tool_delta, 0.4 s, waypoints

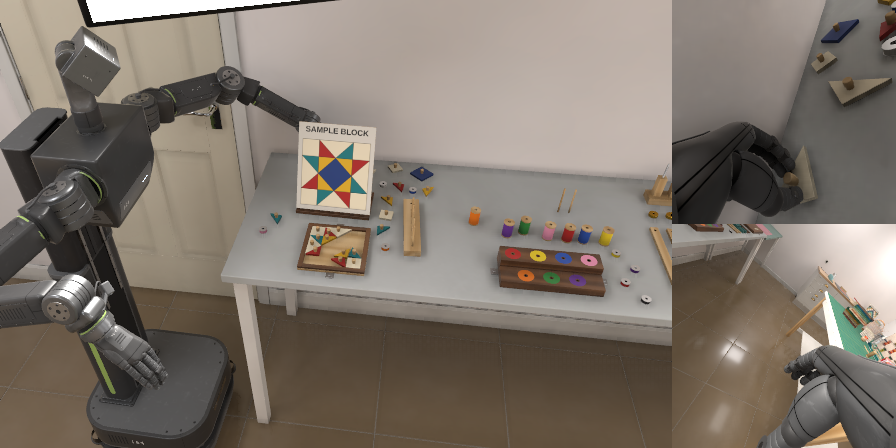R -388 946 679, 0 100 0, 93 0 -35, 81, tips 13 -10 103, 18 89 104, 3 90 105, -11 90 102, -24 88 86. L -16 1178 1740, 0 100 0, -80 0 -60, 18, tips 13 -24 105, 20 -54 105, 6 -54 105, -9 -34 56, -18 -33 50. Base. Camera 1200, -1 65 76, 100 1 0

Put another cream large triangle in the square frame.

R500500500t500500500 L501500501500500500490t500495500i500505500m500505500l500500500 B500500500
